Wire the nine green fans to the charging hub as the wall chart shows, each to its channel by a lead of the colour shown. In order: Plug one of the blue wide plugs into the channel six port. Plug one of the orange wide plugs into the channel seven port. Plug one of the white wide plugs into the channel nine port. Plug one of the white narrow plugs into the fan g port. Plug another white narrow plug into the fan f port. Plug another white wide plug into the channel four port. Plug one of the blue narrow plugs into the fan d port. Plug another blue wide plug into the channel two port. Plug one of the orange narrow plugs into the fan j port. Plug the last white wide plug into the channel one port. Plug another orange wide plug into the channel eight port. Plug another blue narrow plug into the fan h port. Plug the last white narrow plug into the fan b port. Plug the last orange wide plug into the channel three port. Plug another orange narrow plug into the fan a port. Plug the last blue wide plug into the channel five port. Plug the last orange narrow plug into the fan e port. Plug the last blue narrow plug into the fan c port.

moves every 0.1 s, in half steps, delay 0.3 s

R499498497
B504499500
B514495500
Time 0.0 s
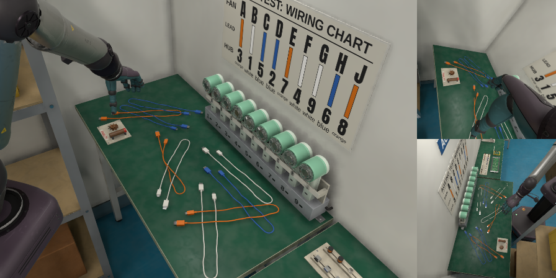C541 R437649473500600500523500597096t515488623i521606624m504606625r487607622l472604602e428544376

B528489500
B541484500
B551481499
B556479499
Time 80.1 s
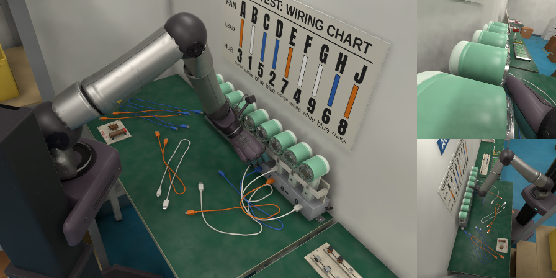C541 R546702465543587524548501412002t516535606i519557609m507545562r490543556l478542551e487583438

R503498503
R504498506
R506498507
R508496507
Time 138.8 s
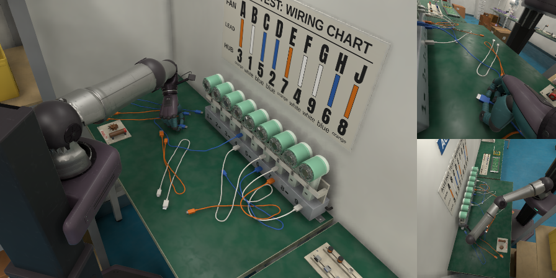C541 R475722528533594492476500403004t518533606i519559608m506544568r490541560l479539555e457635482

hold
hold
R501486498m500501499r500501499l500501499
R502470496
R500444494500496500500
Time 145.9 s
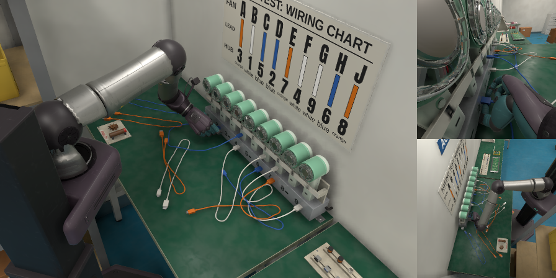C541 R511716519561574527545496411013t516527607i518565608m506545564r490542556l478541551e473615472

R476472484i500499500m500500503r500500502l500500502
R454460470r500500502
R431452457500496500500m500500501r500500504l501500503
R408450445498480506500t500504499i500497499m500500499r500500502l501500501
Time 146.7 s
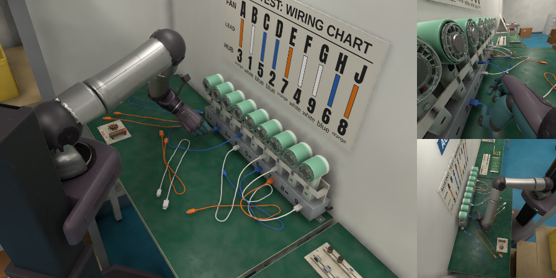C541 R501709513560575529548496412015t517526606i517568607m506543574r490540566l479539559e473605470

R392520463482410518500t500499501r500500501
R396534464479410515500
R398538465478414513500e491498505
R413534471481426510500
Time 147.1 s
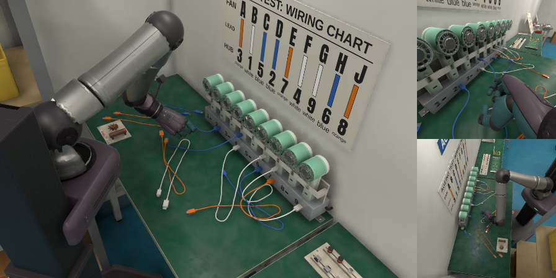C541 R481704506538582544579497438013t517527606i517567608m506543574r490540566l478539559e473592465

R432528477484444507500
R458518485492466503500
hold
hold
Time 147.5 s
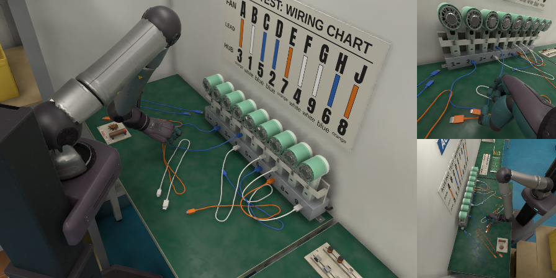C541 R464710501509589545598499482013t517527607i517567608m506543574r490540566l478539559e471590466

hold
hold
R507504509t500505500i500495500
R515510521
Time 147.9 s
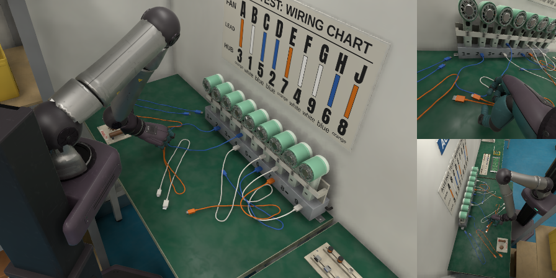C541 R458713499501591542600500497013t517527607i517567608m506543574r490540566l478539559e471591467

R521520532i501495500
R522526535i500497500
R517528526t500501500
R512526513t500501500
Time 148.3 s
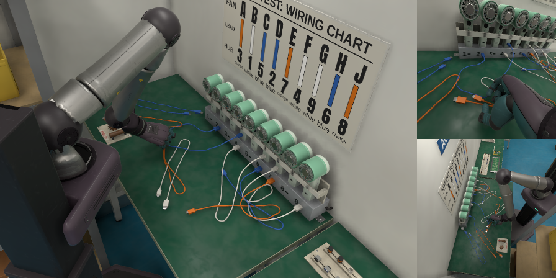C541 R460714501501590543600500497007t517531607i518563608m506543574r490540566l478539559e471591467

R505518504t501501498i501496498m500500499r500500499l501500500
Rt500501500i500499500m500501500
R500502500500500500500
Rm500500501
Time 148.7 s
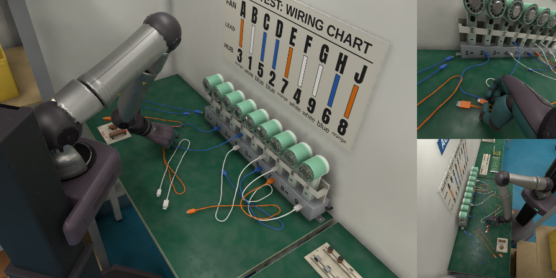C541 R462718505501591542600500497004t517533607i518561608m506543574r490540566l478539559e471595468

Ri500501500
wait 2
R498500499
R496500500
R496504500
R497506501
R500510500
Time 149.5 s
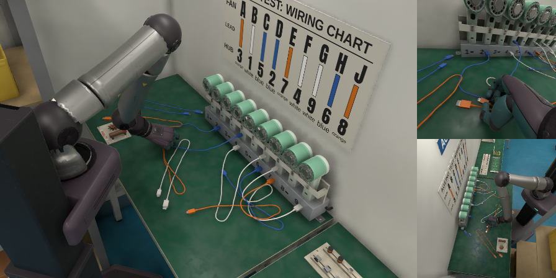C541 R462719505501591542600500497003t517534607i518561608m506543575r490540566l479539559e471596469

R501510498
R499510497
hold
R499504497
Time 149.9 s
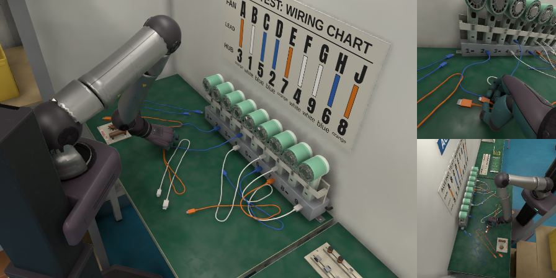C541 R462720506501591542600500497003t517534607i518561608m506543575r490540566l479539559e471597469

hold
Rt500499500
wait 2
Rt500504501i500495500
hold
Ri500497500
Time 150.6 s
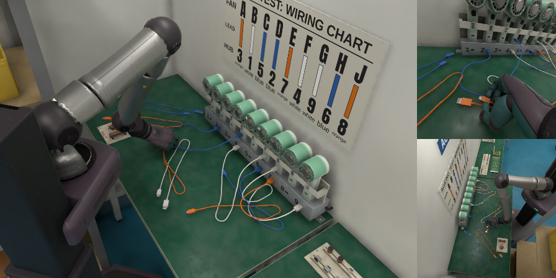C541 R462721506501591542600500497003t518534606i518561608m506543575r490540566l479539559e471598470

R500502500t500503498i501496498m500500499
Rt501510494i502490494m500500497r500500498l500500498
Rt502516490i504484490r500500497
Rt502518490i503483489m500500497l500500497
Rm500500497r500500497
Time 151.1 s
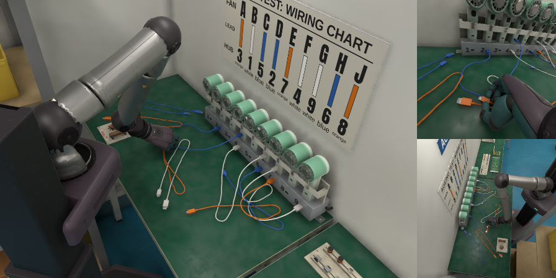C541 R462721506501591542600500497001t518535607i518559608m506543574r490540566l479539559e471598470

R501500498m500500497r500500497l501501498
R501494498m500500497l501501498
R501486498i502483489m500500497r500500497l500501498
R501478498
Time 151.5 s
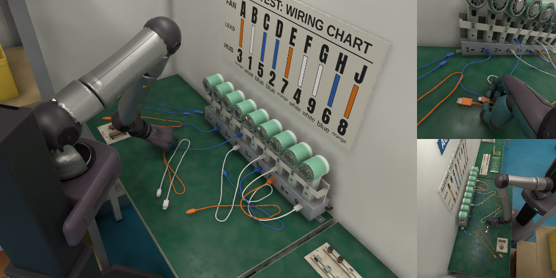C541 R462721506501591542600500497001t518535606i520558608m506543570r491540562l479540556e471598470

R501476498m500500497r499501497l500500498
R501482498
Rt503518489m500500497l500501498
hold
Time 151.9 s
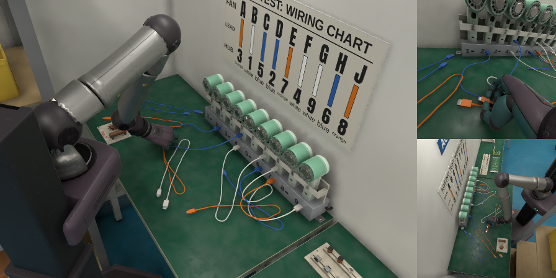C541 R462719506501591542600500497001t517535607i519559608m507543567r491540559l479541554e471597469

Rm500501498r500501499
R499498497
hold
R499492497t502518489m500501500r500501499l500500499
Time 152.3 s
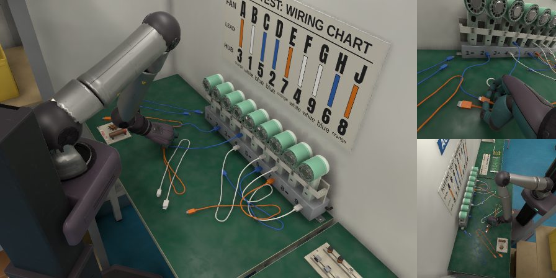C541 R462718506501591542600500497001t518535607i518559609m507543564r490541557l478542552e471594469

R500480500e504484491
R502460496e504466480
R506438491500502500500
R521434474500508500500
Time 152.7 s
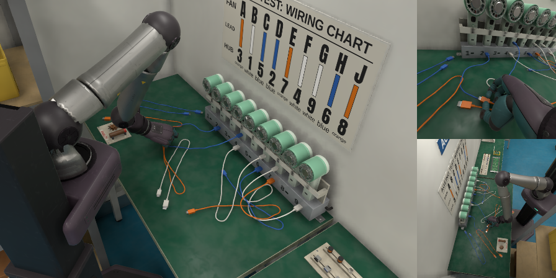C541 R462717506501591542600500497002t518535607i518559609m506545563r490542556l478542551e470594469

R546448450502516501500
R569470426503522499500
R584484411503526499500
R587492404503526499500
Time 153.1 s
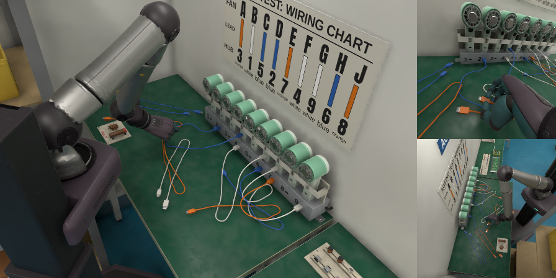C541 R464708504502591542600500495002t517535607i518559609m506545563r490542556l478542551e471587464

R589492404503528499500e544484434
R587494402503528499500
R587494402503528499500
R589494402503528499500
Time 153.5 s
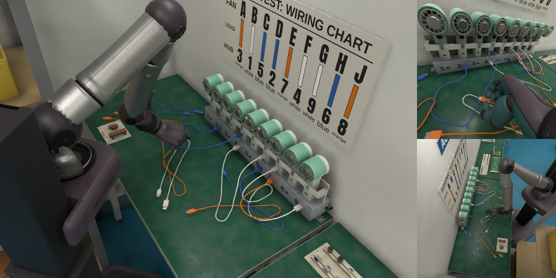C541 R477705490509590543598500481002t517535607i518559609m506545563r490542556l478542551e475581455

R589492404503530499500
R587492404503530499500
R587492404503530499500e521482427
R587492404501528498500e519484426
